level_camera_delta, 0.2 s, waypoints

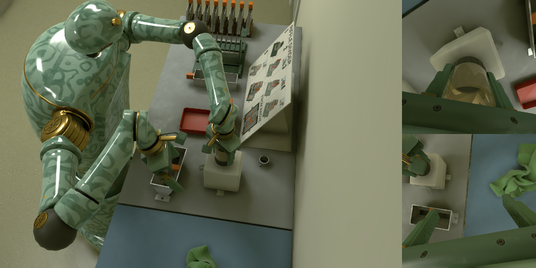R -85 947 613, 40 91 -1, 13 -7 -99, 110. L 52 1098 767, 2 100 1, -65 1 76, 57. Base. Camera 1238, -1 79 62, 100 2 0

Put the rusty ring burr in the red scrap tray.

R500500500 L500500500500500500494 B500500500
